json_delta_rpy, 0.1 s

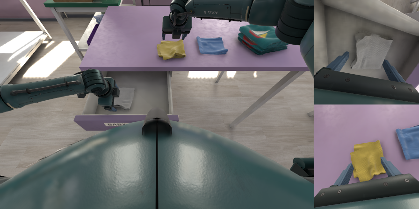R 695 -78 911, 58 0 -82, 0 -100 0, 81. L 455 201 747, 34 0 -94, 94 -1 34, 100. Base. Head 0 57. Camera 99 0 1248, 54 0 -84, 0 -100 0

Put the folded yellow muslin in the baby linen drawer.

{"right": {"position": {"x": 0.0, "y": -1.0, "z": -2.0}, "grip": 0.65}, "left": {"position": {"x": 0.2, "y": 0.0, "z": 9.9}, "rotation": {"roll": 0.0, "pitch": -1.5, "yaw": 0.3}, "grip": 0.85}}
